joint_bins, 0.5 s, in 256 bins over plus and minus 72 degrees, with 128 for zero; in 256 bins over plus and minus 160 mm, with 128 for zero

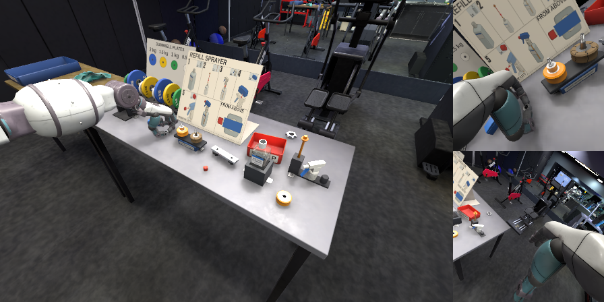R joints 80 105 -16 126 -79 80 -148, 480 -459 1271, 0 1 -100, 100 -1 0, 119, tips 21 -14 152, 30 130 154, 6 130 155. L joints 103 64 -84 83 88 -43 -6, 829 457 852, 0 0 -100, -92 39 0, 4, tips 24 -40 133, 27 -73 136, 9 -55 79. Torso joints 412. Base. Head 15 42. Camera 225 22 1371, 72 19 -67, 26 -97 0

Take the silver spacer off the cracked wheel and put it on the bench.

128 128 128 128 128 128 128 255 128 128 128 128 128 128 128 128 128 127 128 128 128 128 129 128 0 128 128 128 128 128 128 128 128 128 128 128 128 128 128 128
